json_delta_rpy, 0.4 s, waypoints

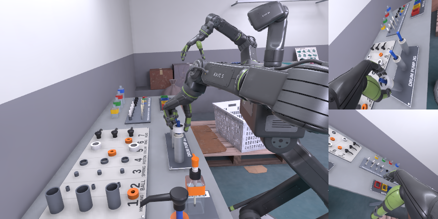R 328 -344 334, 0 0 -100, 100 0 0, 96, tips 15 -12 123, 21 106 124, 4 106 125, -13 107 122, -28 104 102. L 370 191 139, -1 0 -100, -86 52 1, 37, tips 16 -19 125, 24 -71 126, 6 -71 125, -10 -43 56, -22 -42 51. Base. Camera 313 822 413, 16 -94 -31, -99 -15 -4

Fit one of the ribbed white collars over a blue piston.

{"right": {"position": {"x": -0.4, "y": -0.6, "z": -0.1}}, "left": {"position": {"x": 0.3, "y": -0.1, "z": -4.3}, "rotation": {"roll": -0.2, "pitch": -0.1, "yaw": 0.6}, "grip": 0.23, "thumb": {"thumb_x": 0.0, "thumb_y": -13.0, "thumb_z": -2.0}, "index": {"index_x": -0.8, "index_y": 5.9, "index_z": -1.3}, "middle": {"middle_x": 0.0, "middle_y": 5.3, "middle_z": -1.0}, "ring": {"ring_x": 0.2, "ring_y": 0.5, "ring_z": 0.0}, "little": {"little_x": 0.4, "little_y": 0.0, "little_z": 0.0}}}
